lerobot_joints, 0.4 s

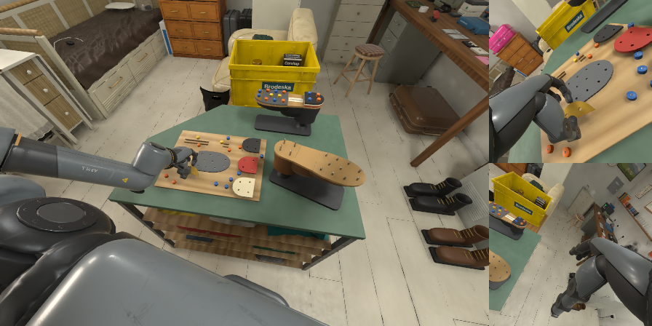R joints 61 91 -13 111 92 -100 38, 505 -335 1282, 0 0 -100, 100 0 0, 96, tips 17 -13 122, 29 106 123, 6 107 125, -18 107 121. L joints 38 104 -92 127 -1 -33 109, 432 371 784, 1 0 -100, -98 -17 -1, 15, tips 18 -24 108, 26 -66 109, 6 -45 65, -13 -42 58. Torso joints 619. Base. Head 21 53. Camera 120 27 1366, 57 22 -79, 36 -93 0
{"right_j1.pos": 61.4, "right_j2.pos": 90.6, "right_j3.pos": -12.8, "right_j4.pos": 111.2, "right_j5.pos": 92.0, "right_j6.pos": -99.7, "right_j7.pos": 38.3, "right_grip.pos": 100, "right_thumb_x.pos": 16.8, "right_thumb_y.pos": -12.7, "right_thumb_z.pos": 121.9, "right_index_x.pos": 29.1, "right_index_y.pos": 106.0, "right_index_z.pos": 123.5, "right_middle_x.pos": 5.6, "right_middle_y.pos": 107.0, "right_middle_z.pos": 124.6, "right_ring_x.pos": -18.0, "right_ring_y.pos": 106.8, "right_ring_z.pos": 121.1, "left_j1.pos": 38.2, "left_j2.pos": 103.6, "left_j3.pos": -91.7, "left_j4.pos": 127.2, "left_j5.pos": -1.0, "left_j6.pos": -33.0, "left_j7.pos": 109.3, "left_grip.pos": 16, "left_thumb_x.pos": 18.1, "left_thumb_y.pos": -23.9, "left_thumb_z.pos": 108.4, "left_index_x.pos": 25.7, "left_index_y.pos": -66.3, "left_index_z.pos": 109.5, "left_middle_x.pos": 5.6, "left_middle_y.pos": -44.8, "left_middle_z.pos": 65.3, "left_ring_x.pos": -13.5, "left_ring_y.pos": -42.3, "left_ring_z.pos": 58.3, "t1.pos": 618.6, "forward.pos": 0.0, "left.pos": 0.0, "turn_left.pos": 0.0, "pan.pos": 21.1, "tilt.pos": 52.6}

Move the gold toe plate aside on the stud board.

{"right_j1.pos": 61.4, "right_j2.pos": 90.6, "right_j3.pos": -12.7, "right_j4.pos": 111.2, "right_j5.pos": 92.0, "right_j6.pos": -99.7, "right_j7.pos": 38.3, "right_grip.pos": 100, "right_thumb_x.pos": 16.8, "right_thumb_y.pos": -12.7, "right_thumb_z.pos": 121.9, "right_index_x.pos": 29.1, "right_index_y.pos": 105.9, "right_index_z.pos": 123.5, "right_middle_x.pos": 5.6, "right_middle_y.pos": 107.0, "right_middle_z.pos": 124.6, "right_ring_x.pos": -18.0, "right_ring_y.pos": 106.8, "right_ring_z.pos": 121.1, "left_j1.pos": 36.1, "left_j2.pos": 97.6, "left_j3.pos": -91.7, "left_j4.pos": 133.3, "left_j5.pos": 1.6, "left_j6.pos": -53.7, "left_j7.pos": 119.7, "left_grip.pos": 0, "left_thumb_x.pos": 18.8, "left_thumb_y.pos": -27.2, "left_thumb_z.pos": 107.1, "left_index_x.pos": 25.7, "left_index_y.pos": -61.7, "left_index_z.pos": 107.7, "left_middle_x.pos": 5.6, "left_middle_y.pos": -44.8, "left_middle_z.pos": 65.2, "left_ring_x.pos": -13.4, "left_ring_y.pos": -42.4, "left_ring_z.pos": 58.3, "t1.pos": 618.6, "forward.pos": 0.0, "left.pos": 0.0, "turn_left.pos": 0.0, "pan.pos": 21.1, "tilt.pos": 52.6}
